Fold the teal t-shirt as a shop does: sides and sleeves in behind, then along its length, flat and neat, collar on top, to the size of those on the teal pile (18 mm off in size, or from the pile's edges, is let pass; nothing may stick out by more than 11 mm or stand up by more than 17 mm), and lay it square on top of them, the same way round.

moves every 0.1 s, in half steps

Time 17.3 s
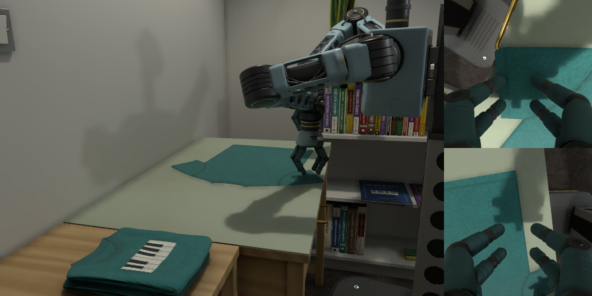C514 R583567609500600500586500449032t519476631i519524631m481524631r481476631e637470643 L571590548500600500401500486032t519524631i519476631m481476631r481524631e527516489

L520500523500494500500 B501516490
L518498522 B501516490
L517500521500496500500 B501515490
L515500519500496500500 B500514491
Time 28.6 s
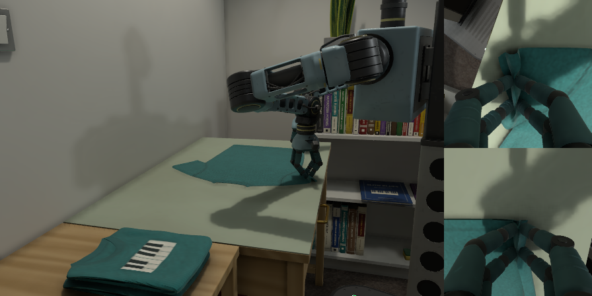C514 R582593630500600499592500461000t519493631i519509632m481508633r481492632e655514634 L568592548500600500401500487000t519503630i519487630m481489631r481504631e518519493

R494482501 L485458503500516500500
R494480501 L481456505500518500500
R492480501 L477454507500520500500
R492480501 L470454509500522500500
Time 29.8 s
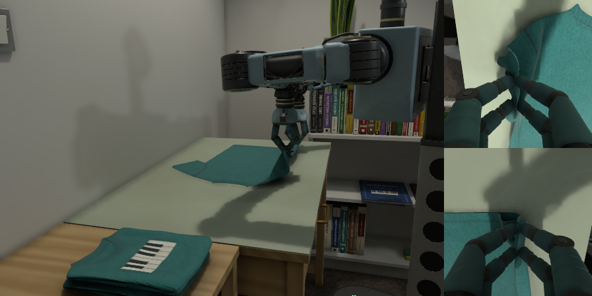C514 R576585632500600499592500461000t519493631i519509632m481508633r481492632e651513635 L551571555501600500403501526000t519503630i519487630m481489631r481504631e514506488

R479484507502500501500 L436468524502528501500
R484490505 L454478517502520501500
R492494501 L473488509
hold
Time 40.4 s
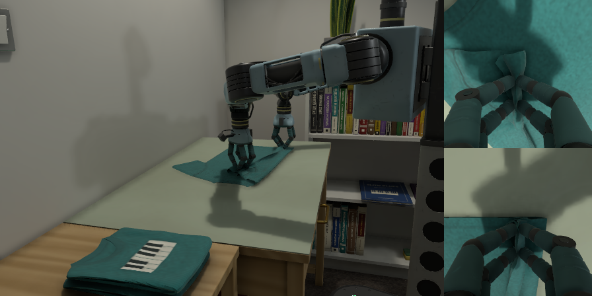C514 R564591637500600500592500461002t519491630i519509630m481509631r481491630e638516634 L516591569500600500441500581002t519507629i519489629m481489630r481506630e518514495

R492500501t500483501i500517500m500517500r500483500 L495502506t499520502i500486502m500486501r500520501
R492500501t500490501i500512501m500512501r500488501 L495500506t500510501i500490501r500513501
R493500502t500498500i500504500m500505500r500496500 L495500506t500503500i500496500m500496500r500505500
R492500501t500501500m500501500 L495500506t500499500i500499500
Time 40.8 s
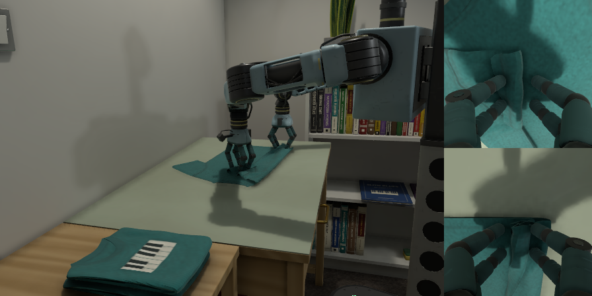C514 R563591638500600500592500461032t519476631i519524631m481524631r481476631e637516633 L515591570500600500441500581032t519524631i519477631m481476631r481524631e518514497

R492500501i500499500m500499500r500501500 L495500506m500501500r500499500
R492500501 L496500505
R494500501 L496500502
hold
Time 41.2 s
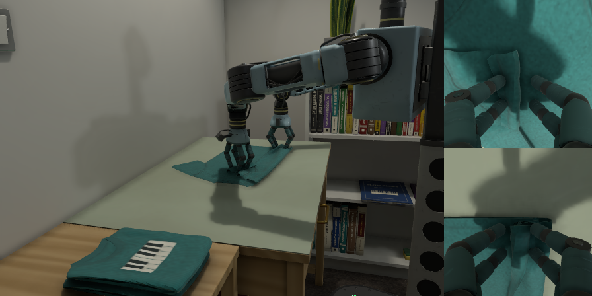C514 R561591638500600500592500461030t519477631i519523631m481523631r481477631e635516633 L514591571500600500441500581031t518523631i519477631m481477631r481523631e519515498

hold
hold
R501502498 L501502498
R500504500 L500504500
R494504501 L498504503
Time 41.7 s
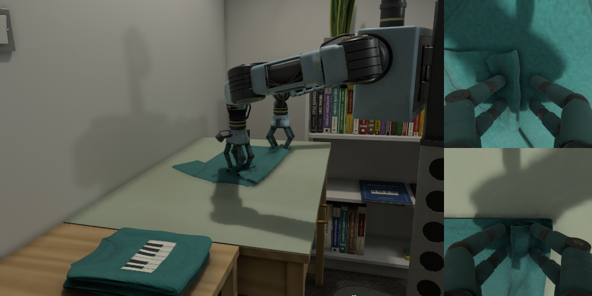C514 R561592639500600500592500461030t519477631i519523631m481523631r481477631e635517633 L514592572500600500441500581031t518523631i519477631m481477631r481523631e519515498

R490502503 L494502508
R485500503 L490500513
R484498505 L489500514
R481498505 L488500516i500501500
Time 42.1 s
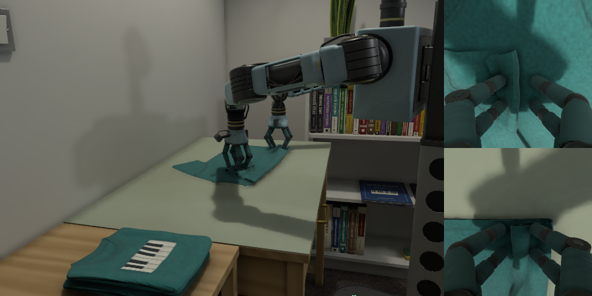C514 R559592640500600500592500461030t519477631i519523631m481523631r481477631e633517632 L512592574500600500441500581031t518523631i519476631m481477631r481523631e520515500

R482498506 L488500516
R481498505 L488498516
R484498505 L488498516
R484498505 L488498516
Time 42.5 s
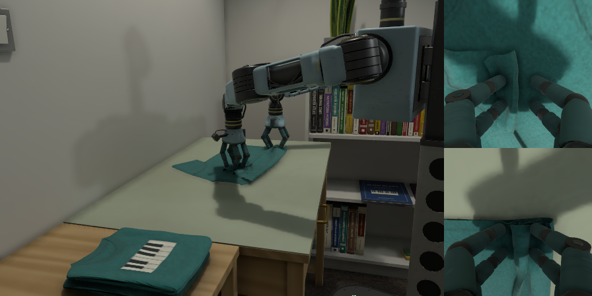C514 R556592641500600500592500461030t519477631i519523631m481523631r481477631e630517632 L510592577500600500441500581031t518523631i519477631m481477631r481523631e522516503

R484498505 L489500514
R482498506 L489500514
R482498506 L489500514
R481498505 L488500516
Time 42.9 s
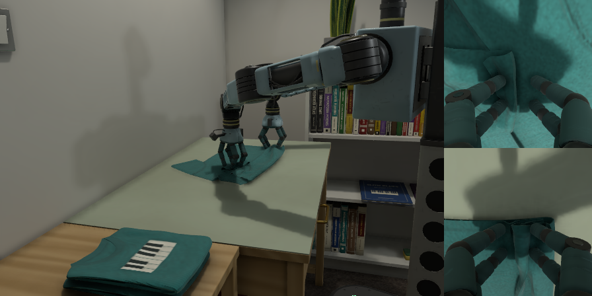C514 R553592642500600500592500461030t519477631i519523631m481523631r481477631e627518631 L508592579500600500441500581030t518523631i519477631m481477631r481523631e524516507

R482498506 L488498516
R482498504 L488498516
R484498505 L488498516
R484498505 L489500514
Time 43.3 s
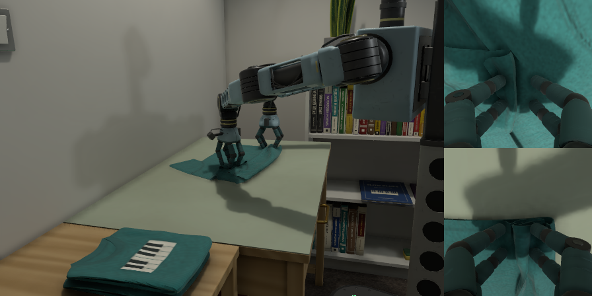C514 R550592643500600500592500461030t519477631i519523631m481523631r481477631e624518629 L506592582500600500441500581030t518523631i519477631m481477631r481523631e527517511

R484498505 L489500514
R488498503
hold
Li500501501
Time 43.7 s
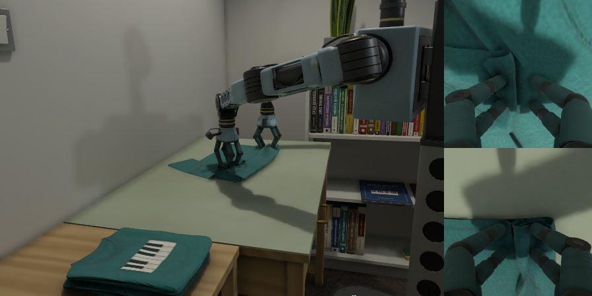C514 R548592644500600500592500461030t519477631i519523631m481523631r481477631e621518628 L505592584500600500441500581031t518523631i519477631m481477631r481523631e530517514

hold
hold
R506498495 L503498492
R512498494 L507498488
R516498492 L511500483i500501499
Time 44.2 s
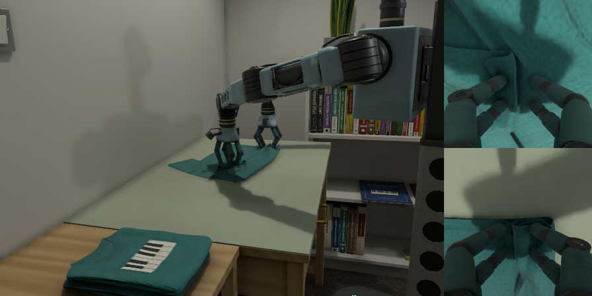C514 R549592644500600500592500461030t519477631i519523631m481523631r481477631e622518629 L505592584500600500441500581029t518523631i519478632m481477631r481523631e529517513

R517498491 L513500480
R519498489 L514500478
R520498490 L514498478
R520498490 L515498481i500498500
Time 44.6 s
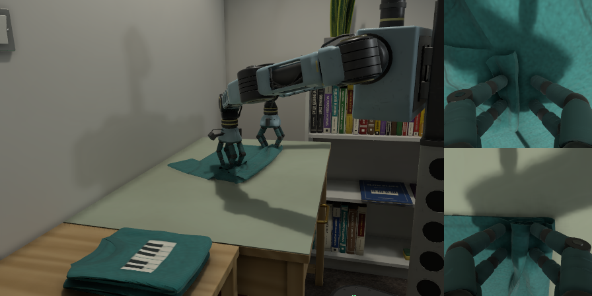C514 R551592642500600500592501461030t519477631i519523631m481523631r481477631e625518630 L507592581500600500441499581028t518523631i519479631m481477631r481523631e526516509

R520500490 L513498480
R519500489 L515500481i500497500
R519498489 L513500480
R517498491 L513500480i500498501
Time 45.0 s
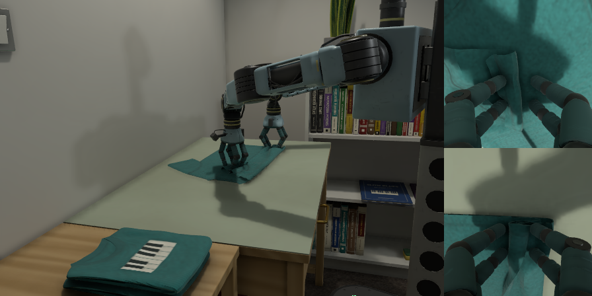C514 R554592641500600500592501461030t519477631i519523631m481523631r481477631e628518631 L509592578500600501441499581030t518523631i519477631m481477631r481523631e523516505

R517498491 L513498480i500498501
R519498489 L513498480
R520498490 L512498481
R519498489 L512500481
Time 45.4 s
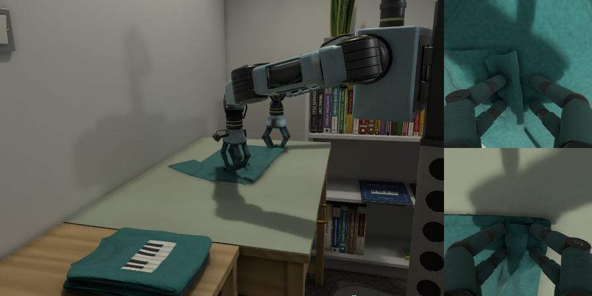C514 R557592640500600500592501461030t519477631i519523631m481523631r481477631e631517632 L511592575500600500441499581031t518523631i519477631m481477631r481523631e521516502

R519498492 L512500481
hold
hold
L504498495
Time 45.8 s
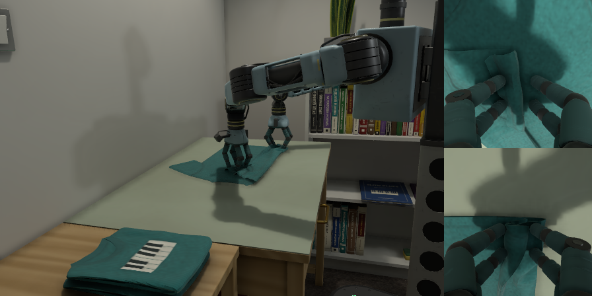C514 R559592639500600500592500461030t519477631i519523631m481523631r481477631e633517632 L513592574500600500441500581031t518523631i519477631m481477631r481523631e520515500

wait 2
Li500499500
R501488498 L500490497
R500470497 L500472497
R498450499 L500450497
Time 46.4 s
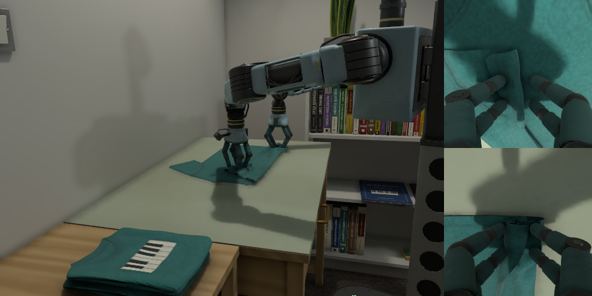C514 R559590639500600500592501461030t519477631i519523631m481523631r481477631e634517633 L512590574500600500441500581031t518523631i519476631m481477631r481523631e520515500

R497432498 L498432499i500501500
R493420499 L496420499i500501500
R489410501 L493412499
R485406503 L489406501
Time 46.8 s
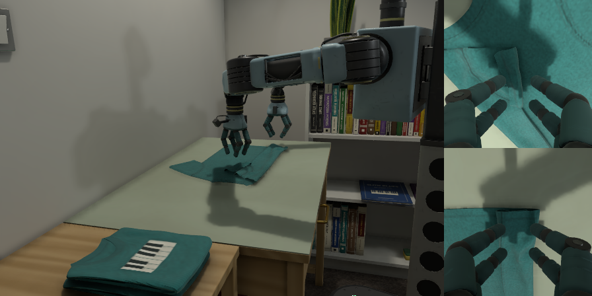C514 R558577640499600500592501461030t519477631i519523631m481523631r481477631e634513634 L512577574500600501441499580030t518523631i519477631m481477631r481523631e518509498

R479404507 L486406502
R474406508 L482406504
R470410509 L479410504
R467416510 L478416506
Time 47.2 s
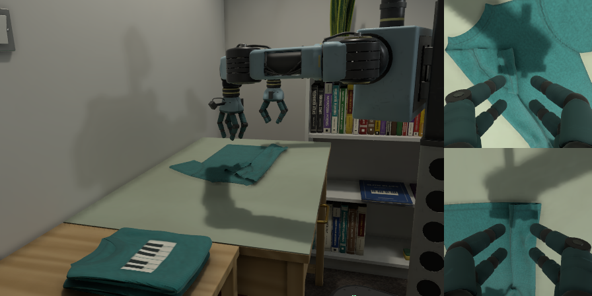C514 R553562642500600500592500461030t519477631i519523631m481523631r481477631e631508634 L509562575500600501441499581030t518523631i519477631m481477631r481523631e518503498

R464422510 L478422506
R464430510 L478432506
R467440510 L479442504
R474456508 L483456502
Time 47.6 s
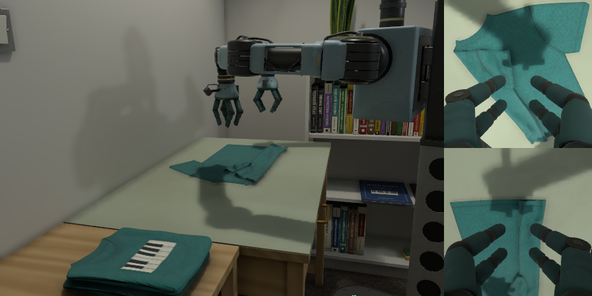C514 R548552644500600500592500461030t519477631i519523631m481523631r481477631e624504632 L505552576500600501441500581030t518523631i519477631m481477631r481523631e518498500

hold
L496486499
R498494499
hold
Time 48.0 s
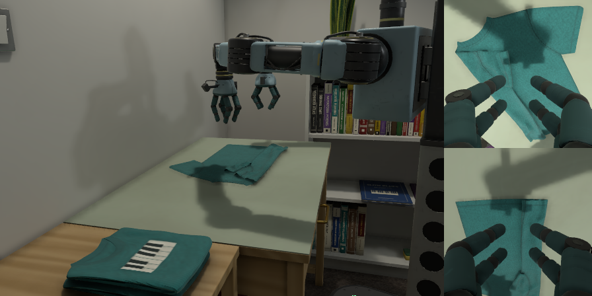C514 R546550644500600500592500461030t519477631i519523631m481523631r481477631e622502631 L504549576500600500441500581030t518523631i519477631m481477631r481523631e519496501

hold
hold
B506501500
B516504500
B528506500
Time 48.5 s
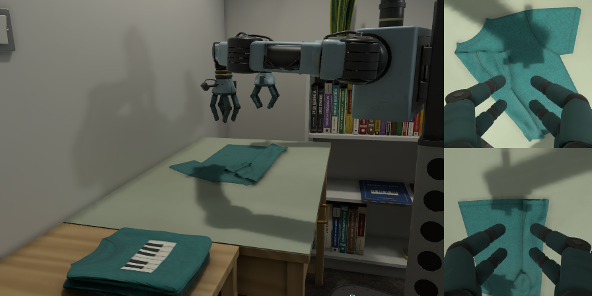C514 R545549645499600500592501461030t519477631i519523631m481523631r481477631e619502632 L502549577499600501441499581030t518523631i519477631m481477631r481523631e516496502

L493506499498500499500 B537508499
B544509499
B547510499
B546510500
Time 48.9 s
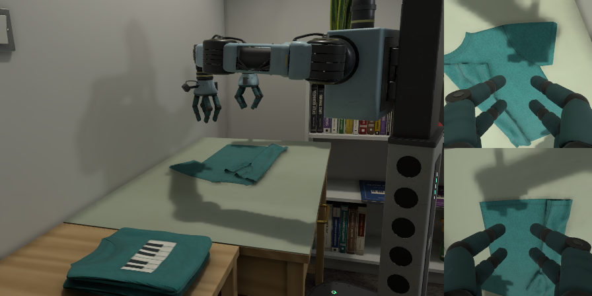C514 R527550653500600500592500461030t519477631i519523631m481523631r481477631e602502639 L484550585500600500441500581030t518523631i519477631m481477631r481523631e500497509

B542509500
L504496495 B536507500
B527505500
R505498496500500500500 B516503500
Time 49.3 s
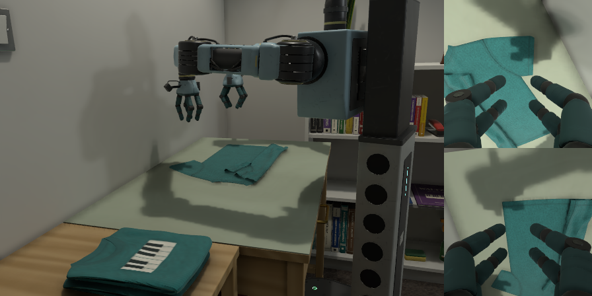C514 R512550659500600500592500461030t519477631i519523631m481523631r481477631e588502645 L469550591500600500441500581030t518523631i519477631m481477631r481523631e485496515

hold
hold
hold
hold
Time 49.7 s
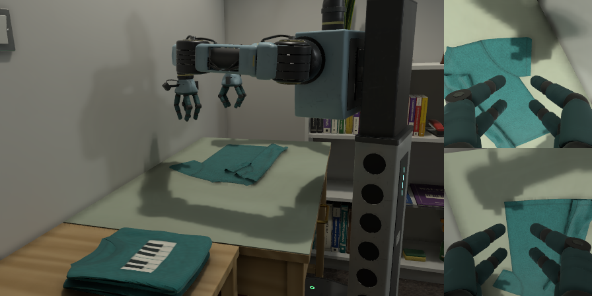C514 R512549659500600500592500461030t519477631i519523631m481523631r481477631e587502646 L469549591500600500441500581030t518523631i519477631m481477631r481523631e484496516

hold
hold
hold
R502496497
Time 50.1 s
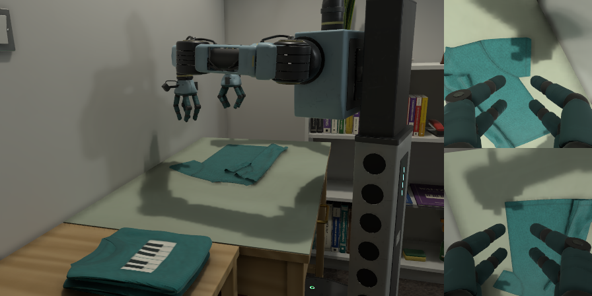C514 R511550659500600500592500461030t519477631i519523631m481523631r481477631e587502646 L469550592500600500441500581030t518523631i519477631m481477631r481523631e484496516

hold
hold
hold
hold
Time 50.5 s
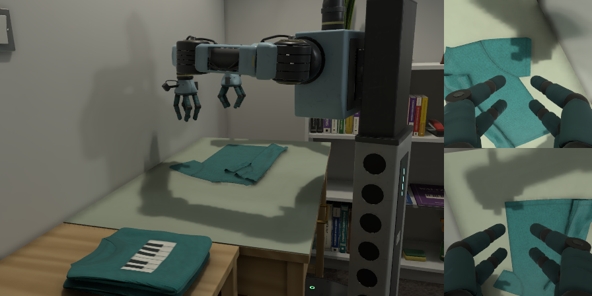C514 R511550659500600500592500461030t519477631i519523631m481523631r481477631e587502646 L469550592500600500441500581030t518523631i519477631m481477631r481523631e484496516

hold
R498518499t500504500i500496500m500495500r500504500 L497518498t500495500i500505500m500504500r500495500
R494540501 L490540497
R489562501500498500500t500504500i500496500r500504500 L483564499m500504500
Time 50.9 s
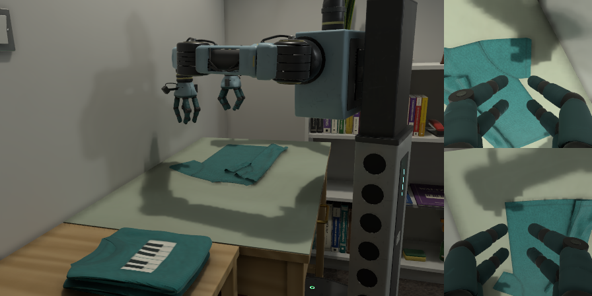C514 R511553660500600500592500461023t519480631i519520631m481519631r481480631e586503646 L468553592500600500441500581022t518519631i519481631m481480631r481519631e484498516

R488576503t500503499i500496499m500496499r500504499 L480576500500498500500t500497499i500505499m500504499r500495499
R487586500500496500500t500509497i500486495m500486495r500513495 L478586498t500492497i500512496m500511496r500488496
R487590500t500502499i500497499m500496499r500503499 L481590498502498501500t500498499i500503499m500503499r500497499
R489592501t500506498i500491497m500491497r500509497 L481592498502498501500t500502501i500497501m500498501r500503501
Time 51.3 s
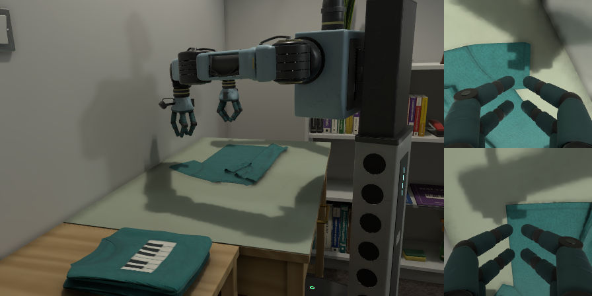C514 R508567660500600500593499463010t519486629i519512628m481511629r481488628e584508644 L464567592500600500440501580011t518514629i519487629m481486629r481513629e485504518

R490590500502498501500t500496502i500506503m500507503r500494503 L484592498
R493588499502496501500 L486586499m500497502
R493582499 L488582499502498501500
R494574501r500497501 L491574498
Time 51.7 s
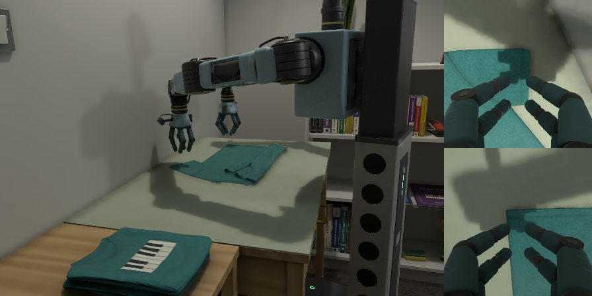C514 R507581661500600500593500464018t519483631i519517631m481517631r481483631e581514642 L462581592500600500439500580019t518518631i519483631m481482631r481517631e487511521

R497566500502498501500 L495566496502498501500
R498554499m500501500 L498554496
R501544498502498501500 L500544497
R502532497 L501532498500498500500
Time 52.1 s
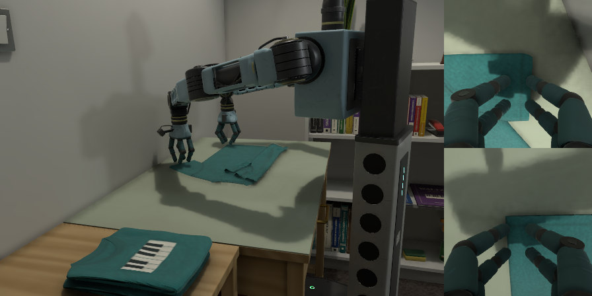C514 R506590661500600500594500465019t519482631i519517631m481518631r481482631e578518639 L461590592500600500439500579019t518518631i519482631m481482631r481518631e489515523

R502522497 L501522498
R501516498 L502516497
R501512498 L502514497
hold
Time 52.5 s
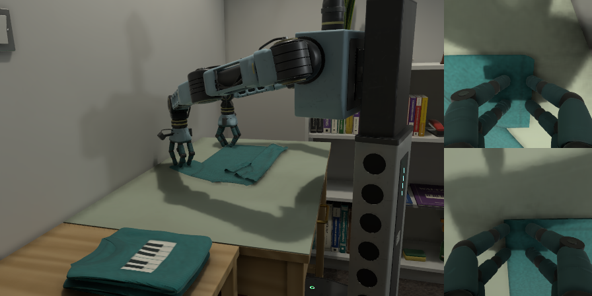C514 R506593661500600500594500465019t519482631i519517631m481518631r481482631e578519639 L461593592500600500438500579019t519518631i519482631m481482631r481518631e491517524

hold
hold
hold
R502502497t500505500i500495500m500495500r500505500 L502502494t500496500i500505500m500505500r500496500
R505500496 L503502492
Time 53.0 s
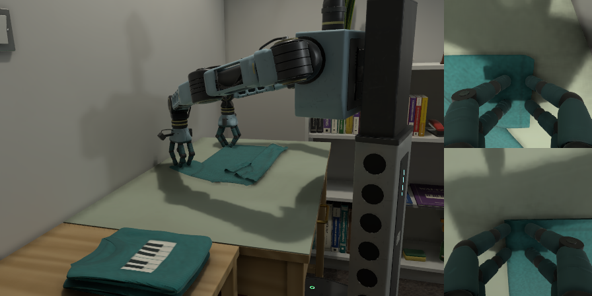C514 R506593661500600500594500465014t519485631i519515631m481516631r481484631e578520638 L461593592500600500438500579015t519516631i519484631m481484631r481516631e491517524

R506500495t500505500i500495500m500495500 L505502491t500496500m500505500r500496500
R509500495t500505500i500495500m500495500r500505500 L506502492t500496500i500505500m500505500r500496500
R509502495t500505500i500495500m500495500r500505500 L507502491t500496500m500505500r500496500
R509502495t500505500i500495500m500495500r500505500 L507502491t500496500i500504500m500505500r500496500
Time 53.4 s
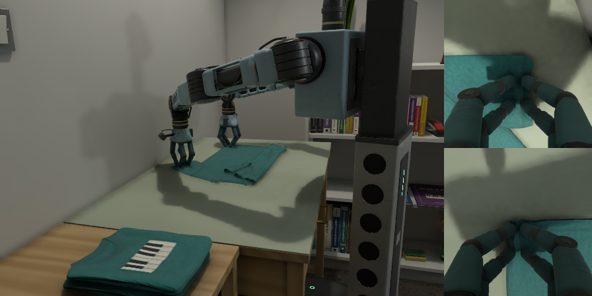C514 R507593660500600501594500465003t519491631i519510631m481510631r481489631e579520639 L462593591500600500438500579005t519511631i519490631m481490631r481512631e490517523

R508502496t500505500i500495500m500495500r500505500 L505502491t500496500i500504500m500505500r500496500
R508502496t500505500i500495500m500495500r500505500 L503502492t500496500i500504500m500505500r500496500
Rt500505500i500495500m500495500r500505500 L502502494500500500500t500496500i500504500m500505500r500496500
R504502498t500506500i500494500m500494500r500506500 Lt500495500i500505500m500506500r500495500
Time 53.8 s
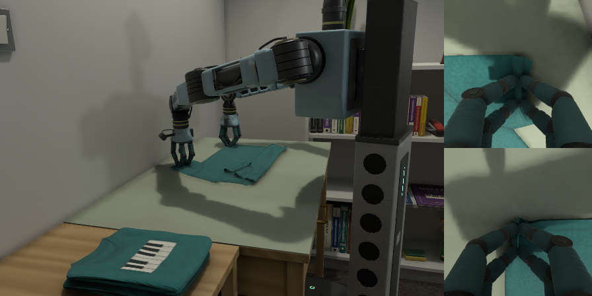C514 R508593660500600501594501465000t518493632i519507632m481507632r481492632e580520640 L462593590500600500438500579000t519508631i519492632m481493632r481510632e489517521

Rt500503499i500493499m500494499r500507499 Lt500499500i500506500m500507499
Rt500508497i500490496m500491496r500510496 Li500504499m500503499r500498499
Rt500520489i500474484m500475485r500526484 Lt500487494i500517491m500519490r500482491
R501504498t500529482i500462471m500463472r500538471 Lt500477487i500531479m500532478r500468480
Rt500530479i500459466m500460467r500540467 Lt500470481i500539468m500541466r500459468
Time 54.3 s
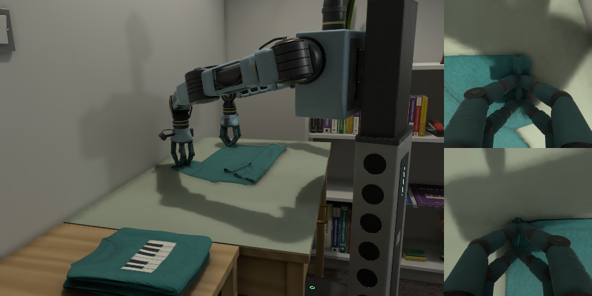C514 R508593660500600501594501465000t518497631i519506632m481504631r481495632e580520640 L463593590500600500438500579000t519508632i519493632m481495632r481509632e489517521

Rm500461468 L502504497
Lt500471481
Rt500528481
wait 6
R504496498 L505490496500496500500
R505488496 L511476493500492500500
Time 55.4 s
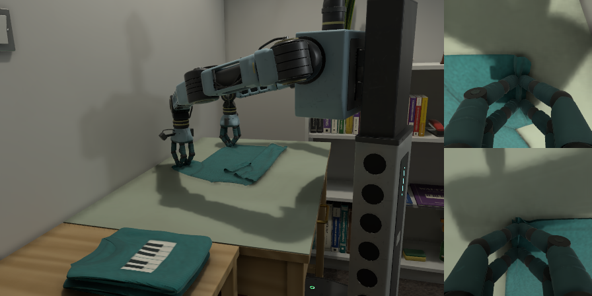C514 R508593660500600501594500465000t518497631i519506632m481504631r481495632e581520640 L463592590500600500438500578000t519508631i519493632m481495632r481509632e488517521

R508482496 L515464491500486500500
R511478496 L519454489500484500500
R513476493 L524450486500482500500
R513476493500500503500 L528450487500480500500
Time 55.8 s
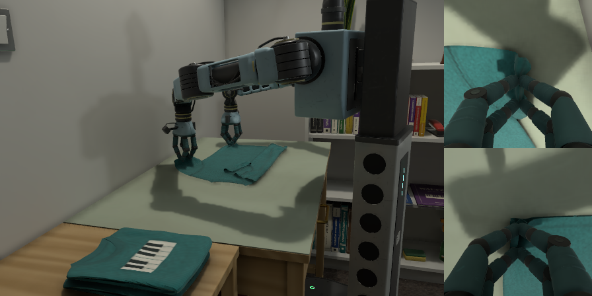C514 R510590659500600501594501465000t518497631i519506632m481504631r481495632e583518642 L466586589499600500431499572000t519508631i519493632m481495632r481509632e485514517

R515476491 L532450485499478502500
R516476492500502503500 L534452483499478502500
R513482493 L528464487
L517480491500492500500
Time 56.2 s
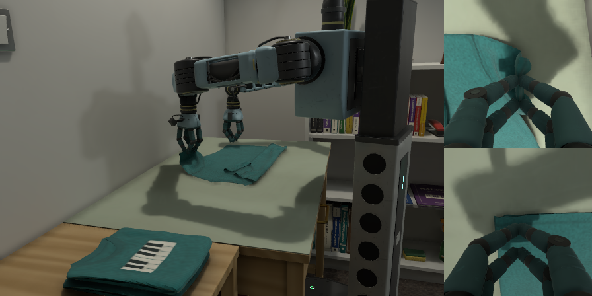C514 R512587658498600501593502465000t518497631i519506632m481504631r481495632e587517644 L471579587498600500424499565000t519508631i519493632m481495632r481509632e482510512

Rt500504498i500490495m500492496r500509496 L506492495
R501498498
Rt500505497r500510495
Rt500507496i500488494m500488494r500512494
Rt500506497i500490495m500490495r500510495
Rt500504498i500493496m500493496r500507496
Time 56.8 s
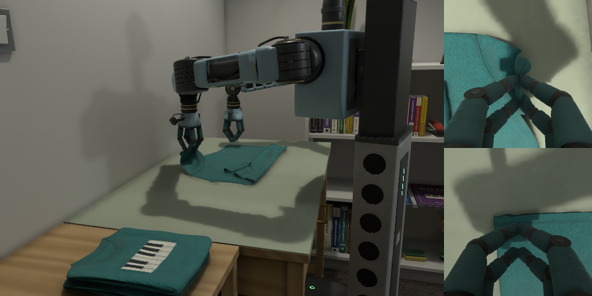C514 R512586658498600501593502464000t518495631i519507632m481506631r481494632e587517644 L471578587499600500423499564000t519508631i519493632m481495632r481509632e482509512

Rt500501499i500496498m500497498r500503498
Ri500496497r500504497
Rt500503498i500495497m500495497r500505497
Rt500503498
R498500499t500498500i500500499m500500499r500500499
R496502499t500488500i500510500m500511500r500489500
R493506499t500482500i500518500m500518500r500482500
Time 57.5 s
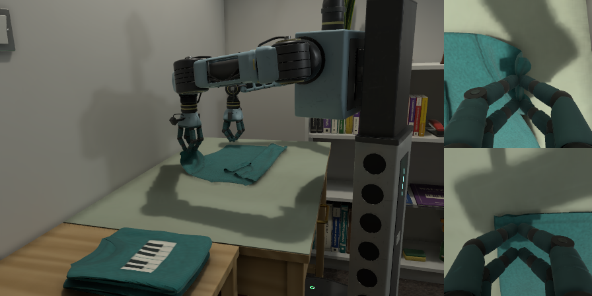C514 R512587659498600501593502464002t518490631i519509631m481508631r481491631e587517644 L471578587499600500423499564000t519508631i519493632m481495632r481509632e482509512

R493508499t500484500m500517500
R491508498501498498500t500492500m500510500
R490508500i500504500
R490508500500498497500r500499500
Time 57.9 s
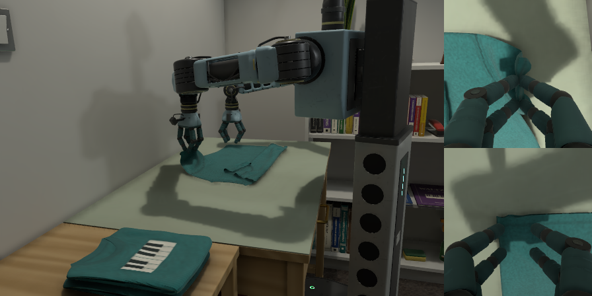C514 R510588659499600501594501465032t518476631i519524631m481524631r481476631e585518643 L471578587499600500423499564000t519508631i519493632m481495632r481509632e482509512

R490508500
R491508498t500501500
R491506498m500499500
R496506499i500499500r500501500
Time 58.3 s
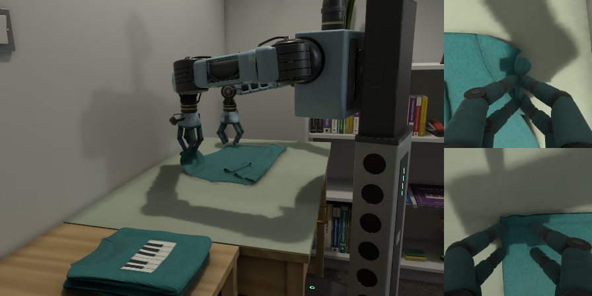C514 R509590659500600500594500465031t518476631i519524631m481524631r481476631e582518641 L471578587499600500423499564000t519508631i519493632m481495632r481509632e482509512

R498508499500500500500
R501512498
R501514498
R501514498
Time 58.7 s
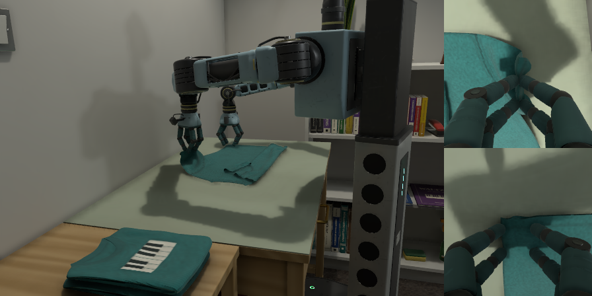C514 R508592659500600500594500465030t518477631i519523631m481523631r481477631e581519641 L471578587499600500423499564000t519508631i519493632m481495632r481509632e482509512

R501514498
hold
hold
hold
